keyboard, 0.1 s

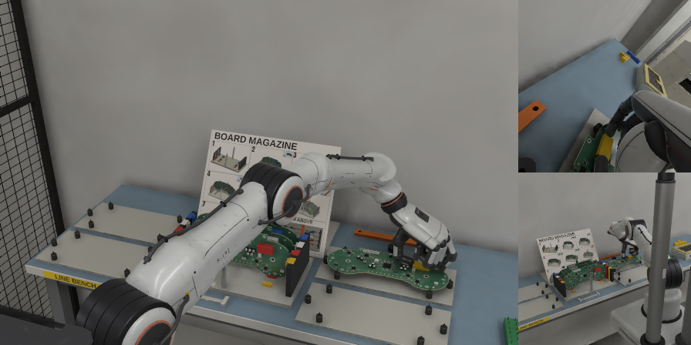R 399 904 1221, 0 100 -4, 94 -1 -34, 19, tips 23 37 153, 24 94 154, 9 62 91, -14 58 81, -31 59 74. Base. Camera 920, -1 45 89, 100 1 0

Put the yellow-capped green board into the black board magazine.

> r6 x15 middle 0 1 -1 ring 0 2 -2
